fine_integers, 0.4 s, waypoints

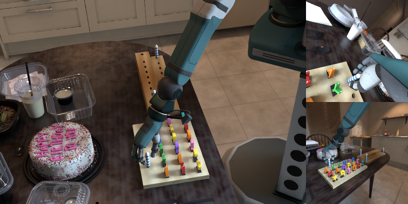R 274 644 64, 0 0 -100, 33 94 0, 24, tips 15 27 125, 21 67 125, 4 66 125. Base. Camera -245 1369 1016, 43 -64 -63, -85 -52 -6
27431,64448,6433,5338,30951,-50,2410,1520,2742,12459,2076,6665,12533,406,6639,12507,0,0,0

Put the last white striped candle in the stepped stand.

27465,64462,6340,5358,30925,-31,1438,1520,3342,12459,2076,6165,12533,406,6139,12507,1,0,0
